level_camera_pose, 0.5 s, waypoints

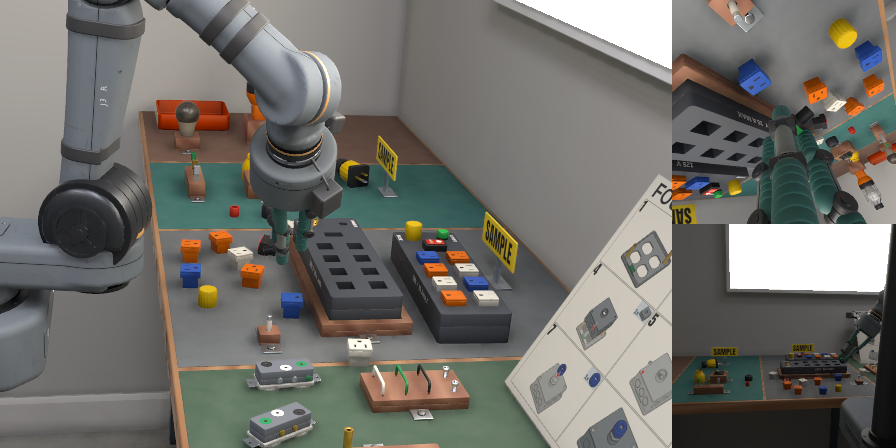R -26 500 1273, -1 82 57, -97 12 -20, 22. Base. Camera 1425, 3 34 94, 100 -7 0
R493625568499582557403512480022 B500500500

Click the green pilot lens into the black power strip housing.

R504625600502561579428556459018
